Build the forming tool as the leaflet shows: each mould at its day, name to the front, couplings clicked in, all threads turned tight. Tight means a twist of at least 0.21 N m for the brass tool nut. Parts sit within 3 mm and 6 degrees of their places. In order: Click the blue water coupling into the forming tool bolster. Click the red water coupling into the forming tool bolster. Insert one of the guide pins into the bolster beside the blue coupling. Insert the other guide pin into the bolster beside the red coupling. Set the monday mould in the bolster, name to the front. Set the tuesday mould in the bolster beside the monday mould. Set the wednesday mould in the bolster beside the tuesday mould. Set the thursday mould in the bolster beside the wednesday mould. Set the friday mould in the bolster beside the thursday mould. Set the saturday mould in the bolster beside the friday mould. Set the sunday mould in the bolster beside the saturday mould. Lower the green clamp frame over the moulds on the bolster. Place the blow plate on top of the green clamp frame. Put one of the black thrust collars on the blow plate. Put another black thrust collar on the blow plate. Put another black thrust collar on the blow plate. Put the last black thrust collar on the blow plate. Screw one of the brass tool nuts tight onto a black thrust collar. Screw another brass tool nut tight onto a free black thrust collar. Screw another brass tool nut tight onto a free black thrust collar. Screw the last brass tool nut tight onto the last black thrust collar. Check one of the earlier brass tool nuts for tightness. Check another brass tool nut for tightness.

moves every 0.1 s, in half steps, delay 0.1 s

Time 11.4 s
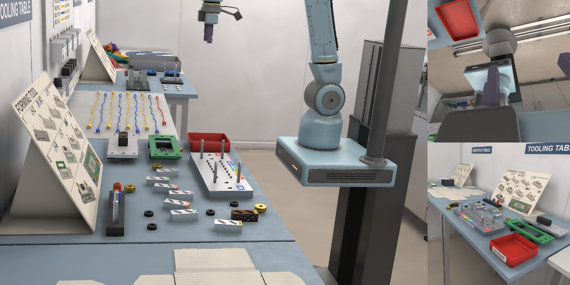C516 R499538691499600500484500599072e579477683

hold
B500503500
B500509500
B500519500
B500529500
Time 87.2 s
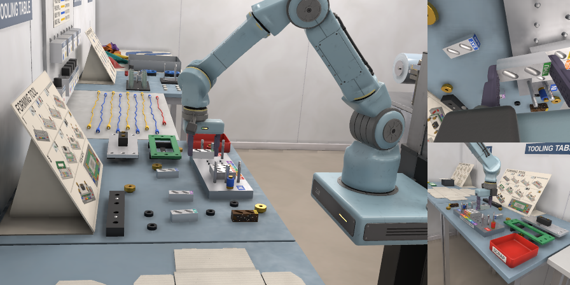C516 R494603576499600499598501518057e554500562

R549514514
R523516509500498500500
R508510503
hold
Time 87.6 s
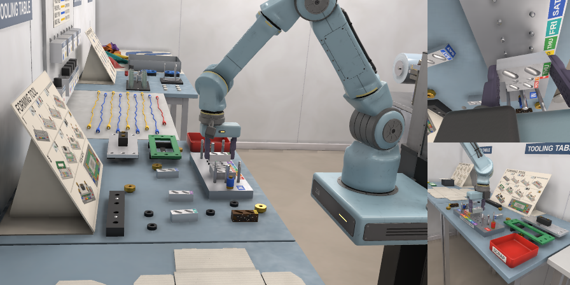C516 R504606578499600499598501520057e559496565

hold
hold
R499502504
R497504508501500498500
R498506506
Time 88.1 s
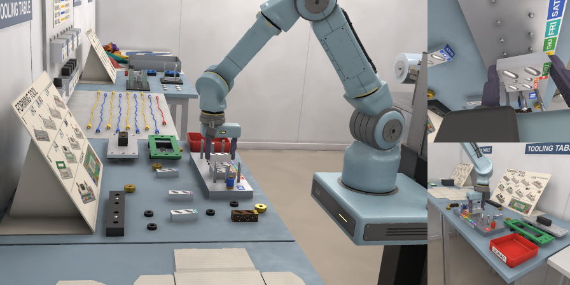C516 R504606578499600499598501519057e559496565

R499508502
R500512500
R500514500
R501514498
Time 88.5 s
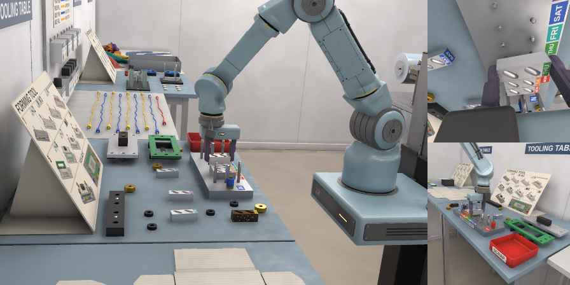C516 R503608579499600500598501520057e557498565

R502512497
R499510497
R501508498
R500508500
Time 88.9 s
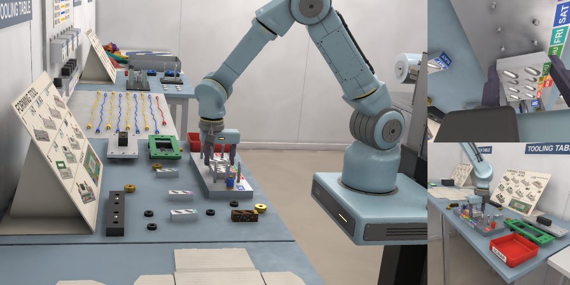C516 R503611579499600500598501519057e555499565

R500508500
R500508500
R500506500
hold
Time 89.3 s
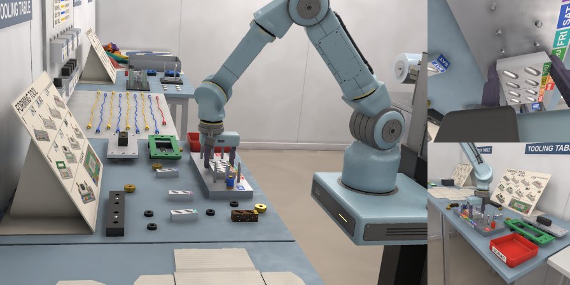C516 R504612579499600500598501519058e555499565

hold
R500500500
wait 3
R500500500500500500511
hold
hold
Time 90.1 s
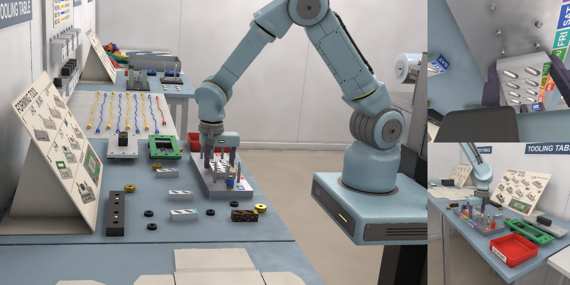C516 R504612579499600500598501519060e555499565

hold
R498494499
R497482498
R495464489
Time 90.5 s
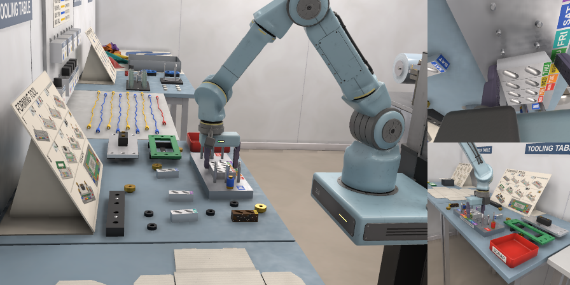C516 R503612579499600500598501519069e555499564

R492446470
R484438445500498500500
R477448421
R474464404500496500500
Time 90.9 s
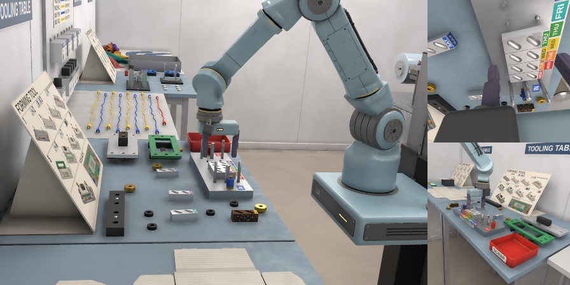C516 R501600570499600500598501520069e562496559

R471482397500496500500
R471492395500496500500
R469500391500496500500
R471504395500496500500
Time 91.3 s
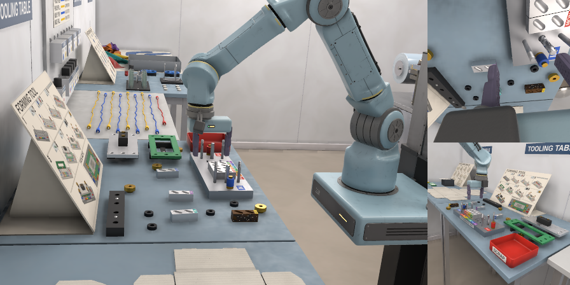C516 R495596547500600500597500523069e561500549

R470506392500496500500
R471510395499496502500
R471514395499496502500
R472524400500496500500
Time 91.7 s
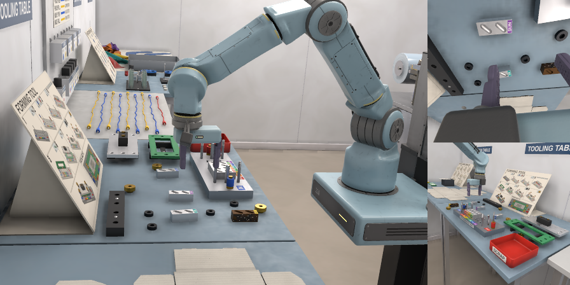C516 R488597524500600500597500526069e558510538

R474540414500496500500
R481548436
R489544466
R496532488
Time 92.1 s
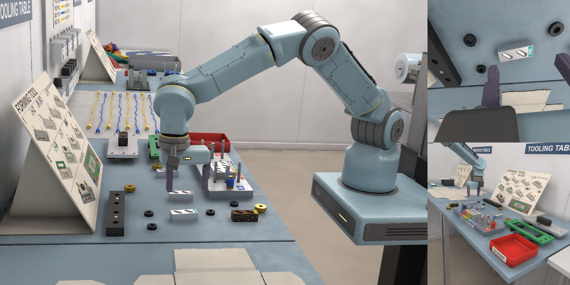C516 R483606507500600500596500528069e553522530

R498516499
R500504500
hold
hold
